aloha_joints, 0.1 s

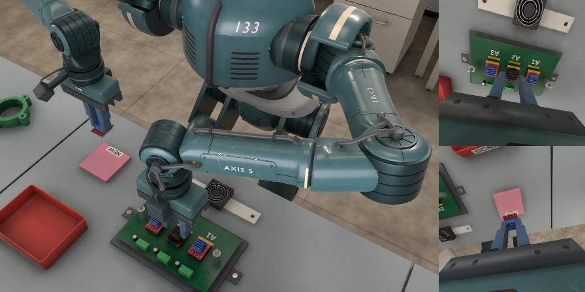R joints 126 44 -112 127 -67 78 76, 338 -146 108, 1 0 -100, 0 -100 0, 17. L joints 104 33 -100 106 101 -85 71, 429 107 65, 0 0 -100, 1 100 0, 29. Torso joints 260. Base. Camera 730 391 733, -56 -36 -75, -54 84 0
[1.817, 0.584, -1.747, 1.848, 1.755, -1.476, 1.231, 0.26, 2.194, 0.760, -1.953, 2.212, -1.176, 1.368, 1.329, 0.15, 0.260, 0.000, 0.000, 0.000]

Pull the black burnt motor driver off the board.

[1.808, 0.584, -1.752, 1.850, 1.745, -1.468, 1.233, 0.26, 2.194, 0.760, -1.953, 2.212, -1.176, 1.368, 1.329, 0.01, 0.260, 0.000, 0.000, 0.000]
